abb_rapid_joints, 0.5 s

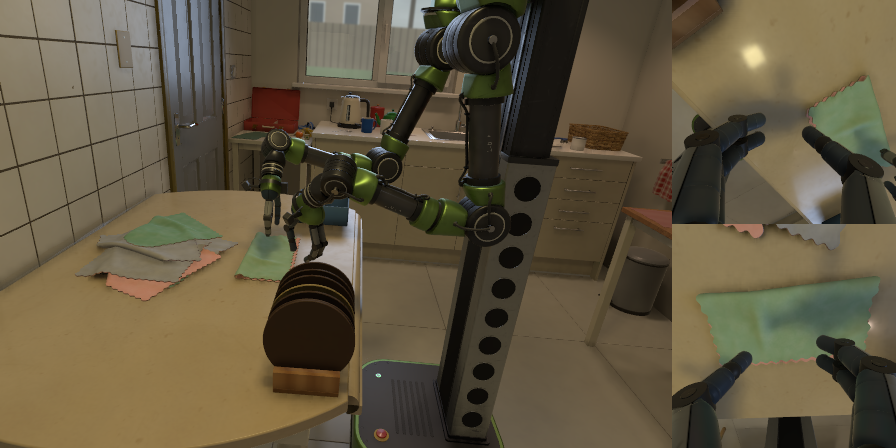R joints -18 16 90 38 -93 112, 537 -1 885, 0 0 -100, 4 -100 0, 70, tips 0 -44 145, 12 43 147, -12 43 147. L joints 6 -18 128 31 -73 140, 418 189 900, 10 -8 -99, 81 -57 13, 40, tips 0 29 146, 12 -28 146, -12 -28 146. Torso joints 656. Base. Camera 305 1119 1342, 3 -93 -36, -100 -6 6
T_ROB_R: MoveAbsJ [-18.0,16.3,90.0,38.4,-92.6,112.2], vmax, fine, tool0;
T_ROB_R: g_MoveTo 70.1;
T_ROB_R: Set_thumb [0.0,-44.1,145.2];
T_ROB_R: Set_index [11.5,43.1,146.9];
T_ROB_R: Set_middle [-11.5,43.0,146.5];
T_ROB_L: MoveAbsJ [5.9,-17.5,127.9,30.7,-73.3,140.2], vmax, fine, tool0;
T_ROB_L: g_MoveTo 39.6;
T_ROB_L: Set_thumb [0.0,28.7,145.5];
T_ROB_L: Set_index [11.5,-28.0,146.3];
T_ROB_L: Set_middle [-11.5,-27.9,146.2];
Set_torso [656.4];
Set_base [0.0,0.0,0.0];

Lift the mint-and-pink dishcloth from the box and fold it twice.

T_ROB_R: MoveAbsJ [-17.9,15.4,84.9,37.9,-88.1,108.4], vmax, fine, tool0;
T_ROB_R: g_MoveTo 69.9;
T_ROB_R: Set_index [11.5,43.2,147.0];
T_ROB_R: Set_middle [-11.5,43.4,146.9];
T_ROB_L: Set_thumb [0.0,28.9,145.6];
T_ROB_L: Set_index [11.5,-28.0,146.2];
T_ROB_L: Set_middle [-11.5,-28.1,146.1];
